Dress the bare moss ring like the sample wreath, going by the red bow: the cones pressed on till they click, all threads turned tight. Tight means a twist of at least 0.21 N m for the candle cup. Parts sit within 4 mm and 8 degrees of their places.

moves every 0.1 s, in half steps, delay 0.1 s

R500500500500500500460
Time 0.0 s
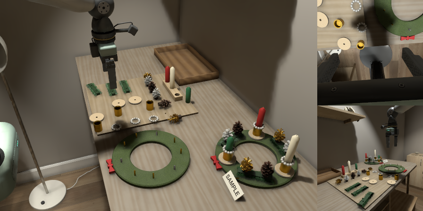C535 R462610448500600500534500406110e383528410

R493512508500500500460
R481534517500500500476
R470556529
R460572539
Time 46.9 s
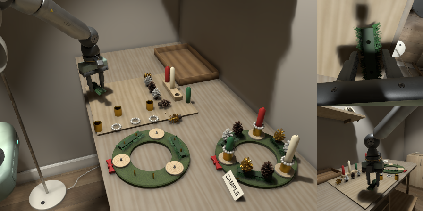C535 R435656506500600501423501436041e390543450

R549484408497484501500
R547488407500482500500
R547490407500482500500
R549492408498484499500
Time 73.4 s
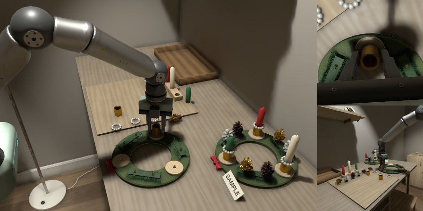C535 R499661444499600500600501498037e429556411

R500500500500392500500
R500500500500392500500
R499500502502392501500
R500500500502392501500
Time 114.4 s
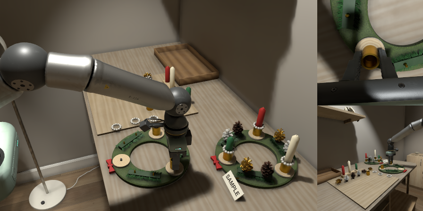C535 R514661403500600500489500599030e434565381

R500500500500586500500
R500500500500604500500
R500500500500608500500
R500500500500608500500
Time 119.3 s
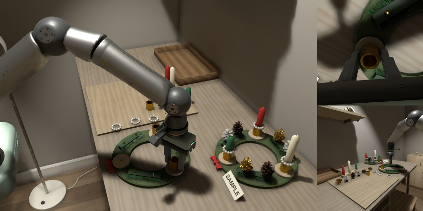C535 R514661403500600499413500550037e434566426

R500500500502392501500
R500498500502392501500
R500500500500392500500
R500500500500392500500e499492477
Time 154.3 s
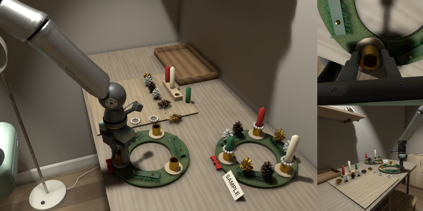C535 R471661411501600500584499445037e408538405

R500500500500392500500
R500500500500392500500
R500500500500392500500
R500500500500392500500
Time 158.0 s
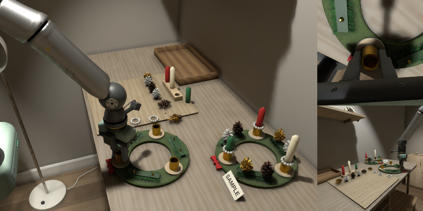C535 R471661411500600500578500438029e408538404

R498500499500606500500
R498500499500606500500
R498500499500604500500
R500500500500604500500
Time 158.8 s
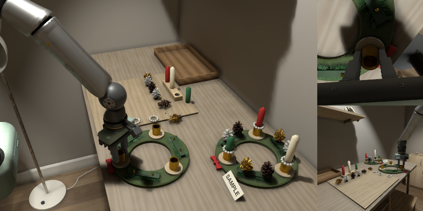C535 R471661411500600500433500426029e407538417

R500498500500604500500
R500498500500606500500
R500498500500606500500
R500498500500604500500
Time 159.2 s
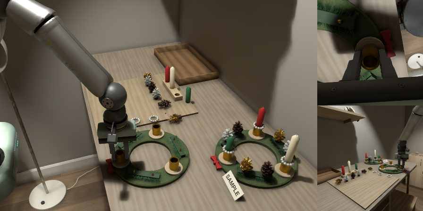C535 R471661411500600500401500487029e407540424

R500498500500604500500
R500498500500606500500
R500498500500606500500
R500498500500606500500
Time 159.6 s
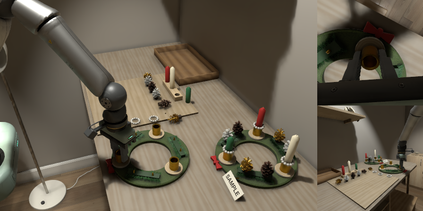C535 R471661411500600500429500571029e407542432

R500498500500604500500
R500498500500604500500
R500498500499606502500e499532555
R500498500500582500500e499536559
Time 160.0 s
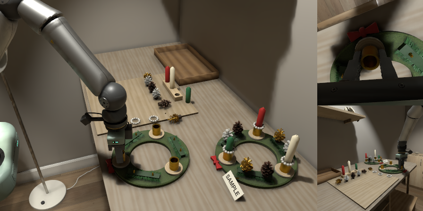C535 R471662411500600500502500600029e406546441

R500498500500538500500
hold
hold
hold
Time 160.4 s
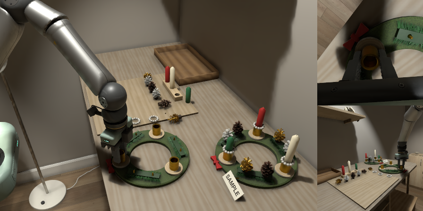C535 R471662411500600500539500592029e406551448

R500498500500500500510
R500498500500500500508
hold
hold
R498500499500474500500
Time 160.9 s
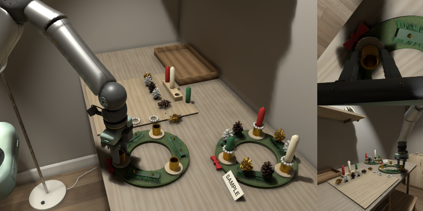C535 R471661411500600500539500592037e406551448

R498500499500430500500
R500500500500400500500
R502500501500392500500
R500500500500392500500
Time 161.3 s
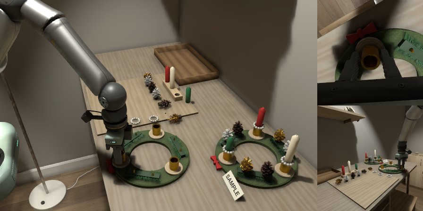C535 R471661411500600500494500600037e406547443

R500500500500392500500
R500500500500392500500
R500500500500392500500
R500500500500392500500
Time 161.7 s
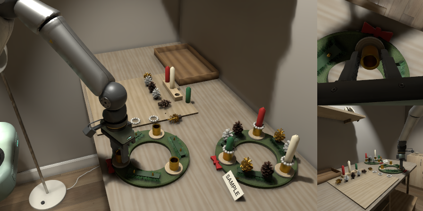C535 R471661411500600500422500563037e406543433

R500500500500392500500
R500500500500392500500
R498500499500392500500
R500500500502392501500
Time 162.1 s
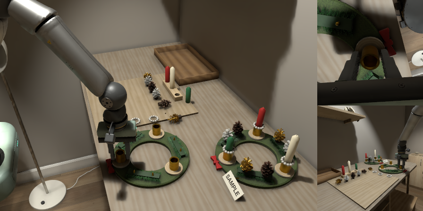C535 R471661411500600500401500484037e407540425

R500500500500392500500
R500500500500392500500
R500498500500392500500
R501500498500392500500
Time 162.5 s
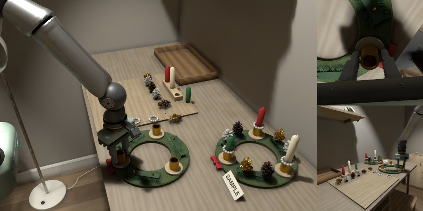C535 R471661411500600500446500416037e407539417

R500500500500392500500
R500500500500392500500
R500500500500392500500
R500500500500392500500
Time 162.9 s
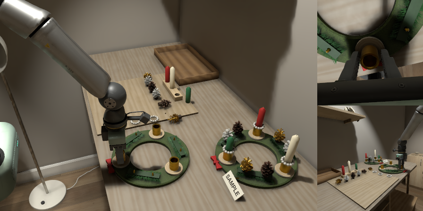C535 R471661411500600500526500403037e407538410

R500500500500392500500
R500500500500392500500
R500500500500392500500
R500500500500392500500
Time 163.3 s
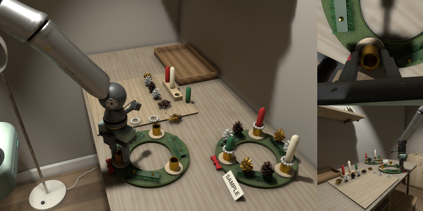C535 R471661411500600500589500454037e408538404

R500500500500392500500
R500500500500392500500e503502479
R500500500500392500500
R499500502500392500500
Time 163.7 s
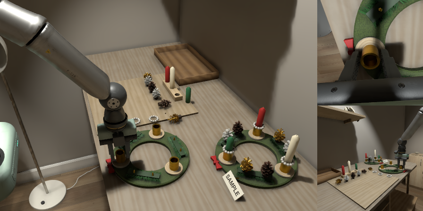C535 R471661411500600500594500535037e409538398

R500500500500392500500
R500500500500392500500
R500500500500392500500
R500500500500404500500
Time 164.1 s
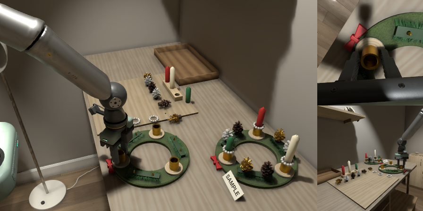C535 R471661411500600500537500593037e409539391

R500502500502426501500
R500500500502452501500e504510468
R500500500500480500500
hold
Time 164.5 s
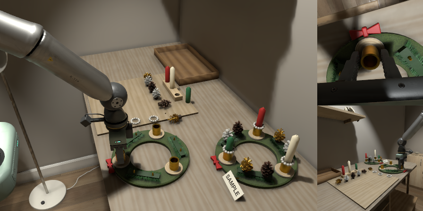C535 R471661411499600500480500598037e410541385

hold
R501500498500500500496
hold
R500500500500500500496
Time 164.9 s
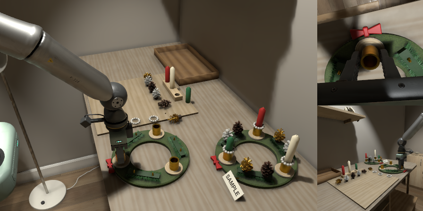C535 R471661411500600500478500598033e410541384

hold
R498500499500500500496
hold
R498500499500524500500
R498500499500568500500
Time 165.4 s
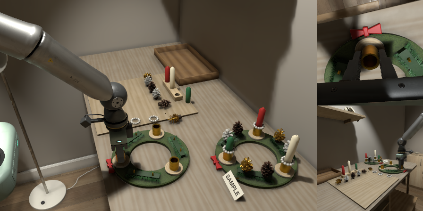C535 R471661411500600500478500598029e410541384

R498500499500596500500
R498500499500604500500
R498500499500606500500
R500500500500606500500
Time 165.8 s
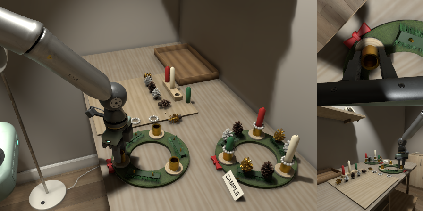C535 R471661411500600500540500592029e409539390

R500500500500604500500
R498500499500604500500
R498500499500604500500
R498500499500604500500
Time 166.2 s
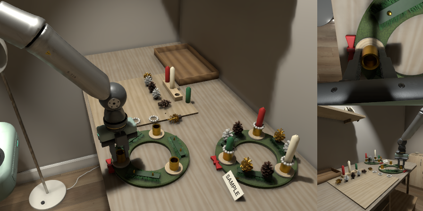C535 R471661411500600500594500535029e408538396

R500500500500604500500
R500500500499604502500
R500500500499604502500
R498500499500604500500
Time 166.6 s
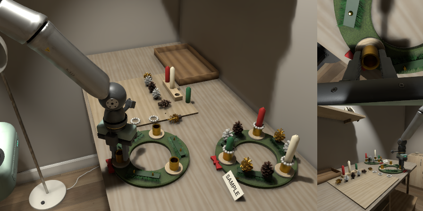C535 R471661411500600500590500457029e408538403

R498498499500604500500
R498498499500604500500
R500498500500604500500
R500498500500604500500
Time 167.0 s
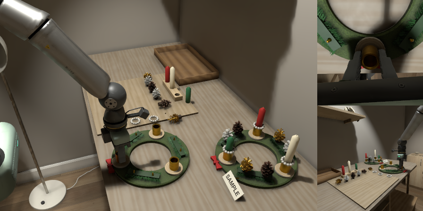C535 R471661411501600500532500405029e407538409

R500498500500604500500
R500498500500604500500
R500498500500604500500
R500498500500604500500
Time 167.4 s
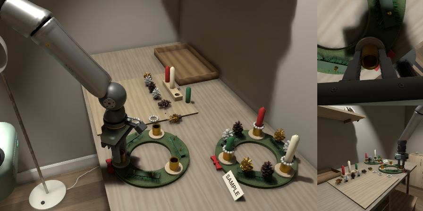C535 R471661411500600500454500411029e407538415

R500498500500604500500
R500498500500604500500
R500498500500604500500
R500498500500604500500
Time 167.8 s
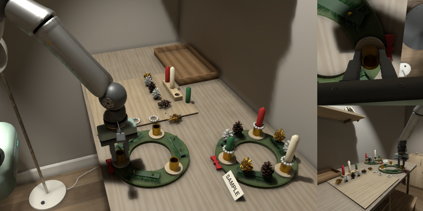C535 R471661411500600500404500471029e407540422

R500498500500604500500
R498498499500604500500
R498498499500604500500
R500498500500604500500
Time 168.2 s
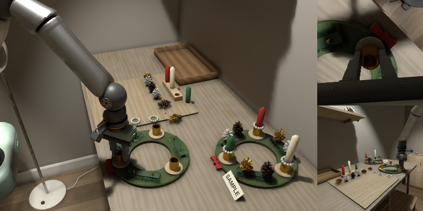C535 R471662411500600500413500549029e406542429

R500498500499604502500
R500498500499604502500
R500498500500604500500
R500498500500602500500
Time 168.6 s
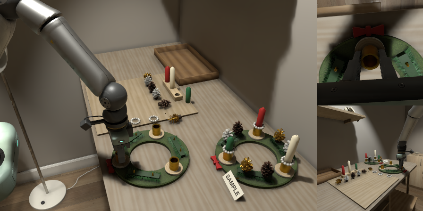C535 R471662411499600500475500597029e407545438

R500498500500580500500
R500498500500538500500
hold
R499498497500502500500
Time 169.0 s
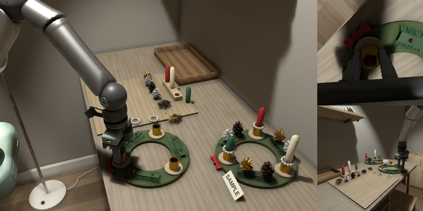C535 R471661411500600500529500596030e406548444

hold
hold
R499498497500502500510
R500498500500502500508
hold
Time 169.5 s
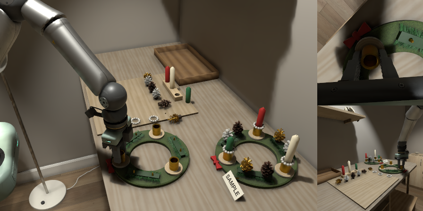C535 R471661411500600500530500595038e406548444

R500500500
R500500500500492500500
R498502499500454500500
R500502500500422500500
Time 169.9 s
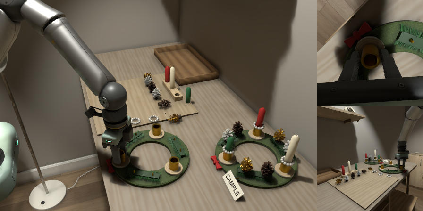C535 R471661411500600500523500597037e406548444

R501500498500436500500
R500498500500468500500
R499498502500488500500
hold
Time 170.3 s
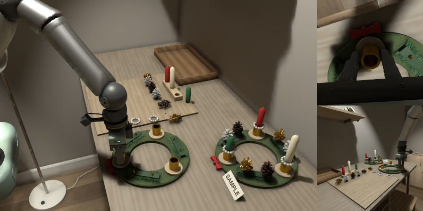C535 R471661411500600500485500599037e406545439

hold
R500500500500502500463
hold
hold
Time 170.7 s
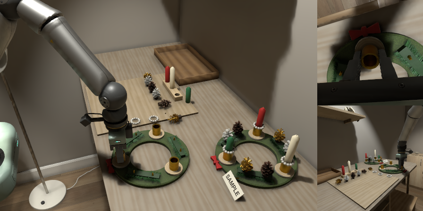C535 R471661411500600500484500599029e406545439

hold
R500500500500502500500
R500500500500512500500
R500500500500522500500
R500500500500518500500
hold
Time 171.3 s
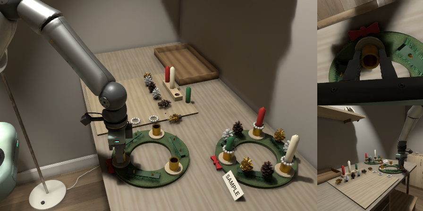C535 R471661411500600500491500600029e406546439

hold
R501500498500504500510
hold
hold
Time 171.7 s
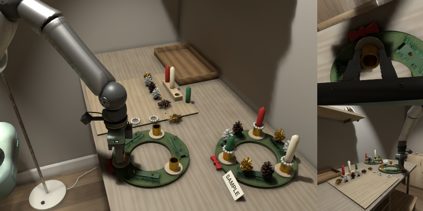C535 R471661411500600500493500600029e406546440

hold
R499500502
hold
hold
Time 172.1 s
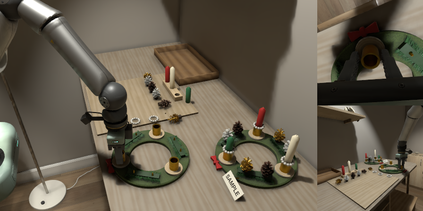C535 R471661411500600500494500600039e406546440

hold
R500480500
R501458503500498500512
R503452523497484498500
R508456548496468495500
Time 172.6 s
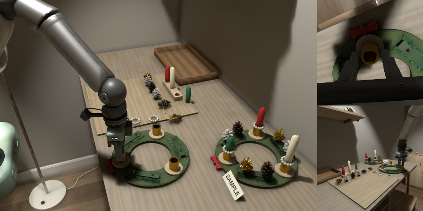C535 R471657411500600500494500600050e404544439

R513466576492450493500
R517474592490436494500
R519484602488432493500
R520486600488432493500
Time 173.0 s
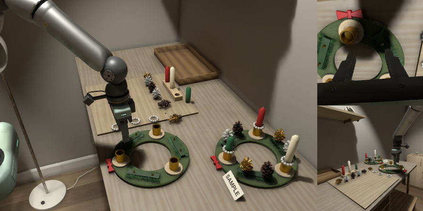C535 R474649427505600495459506591051e396541442

R517488601486432497500
R517492601483432497500
R520494600483432497500
R520494600482432499500
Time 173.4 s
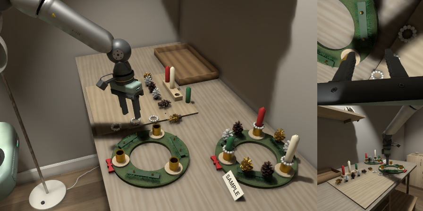C535 R478646449512599488419517556051e392543449

R518496599480434498500
R518498599479434500500
R521498598478434502500
R524500598477434503500
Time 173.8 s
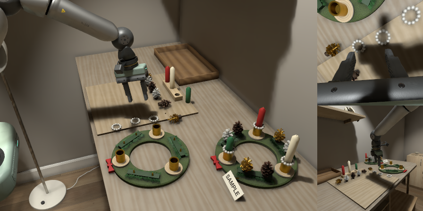C535 R482645469520597483403522512051e393549457

R521502598475436504500
R522504597475436504500
R523508595474436506500
R524512589474440506500
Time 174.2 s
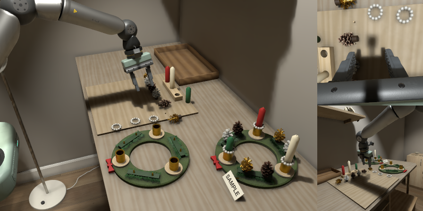C535 R487645493528593476413514454051e397560466

R522520567479454504500
R516522541486470504500
R511514517493486501500
R503506506498496499500
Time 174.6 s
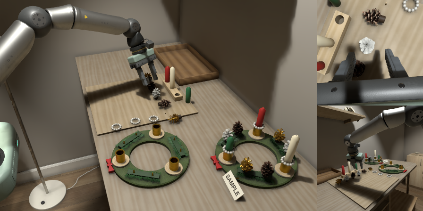C535 R492649508533590472434500424051e403573472

R500500500
hold
hold
R504508497
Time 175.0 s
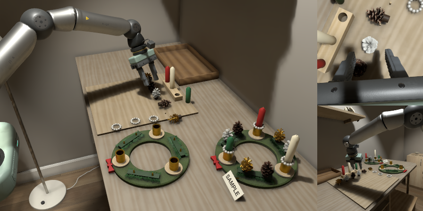C535 R493650509534590471436500423051e403574473

R508518493
R512528491502500501500
R513534489
R514536487
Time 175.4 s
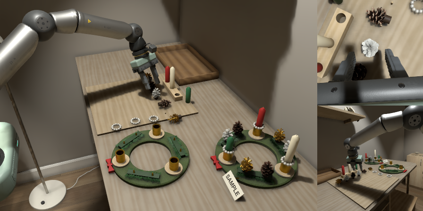C535 R495654507534590472436500423051e404575473

R513536489
R512534491
R511530492
R507516495
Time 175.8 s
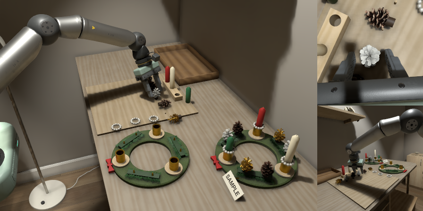C535 R497662505533590472436500423051e407578473

hold
hold
R500500500500500500473
hold
